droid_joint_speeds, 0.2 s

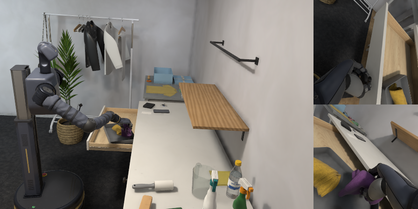R joints 57 14 -84 79 11 -48 63, 622 41 88, 27 12 -96, 87 39 29, 17, tips 15 30 125, 21 62 126, 4 61 125, -12 56 122, -28 58 109. L joints -42 13 1 120 -13 -32 152, 358 271 30, 89 -36 -29, -7 -72 69, 17, tips 15 -32 123, 21 -62 124, 4 -64 124, -13 -62 122, -27 -63 110. Torso joints 651. Base. Camera 442 -1902 1042, 19 92 -35, 98 -18 6

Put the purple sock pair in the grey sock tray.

[-0.05, 0.00, 0.00, -0.03, -0.06, 0.03, 0.02, 0.86, 0.000, 0.000, 0.000, 0.000, 0.000, 0.000, 0.000, 0.000, 0.000, 0.000, 0.000, 0.000, 0.000, 0.000, 0.000, 0.00, 0.00, 0.00, 0.00, 0.00, 0.00, 0.00, 0.99, 0.000, 0.000, 0.000, 0.000, 0.000, 0.000, 0.000, 0.000, 0.000, 0.000, 0.000, 0.000, 0.000, 0.000, 0.000, 0.000, 0.000, 0.000, 0.00]
